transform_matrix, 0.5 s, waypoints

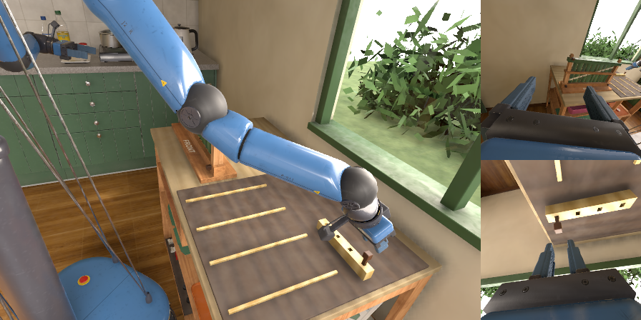R 241 -840 121, 44 -37 -82, 64 77 0, 28. L 527 418 319, 54 -83 -14, -84 -55 0, 94. Base. Camera -319 -737 589, 78 35 -52, 45 -89 7
right matrix: -0.628 0.639 0.444 0.241 0.521 0.769 -0.370 -0.840 -0.578 -0.001 -0.816 0.121; gripper: 0.028
left matrix: 0.079 -0.838 0.540 0.527 -0.119 -0.545 -0.830 0.418 0.990 0.001 -0.143 0.319; gripper: 0.094
base: 0.000 0.000 0.000

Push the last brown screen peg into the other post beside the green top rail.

right matrix: -0.624 0.646 0.440 0.241 0.527 0.764 -0.374 -0.840 -0.577 -0.002 -0.817 0.082
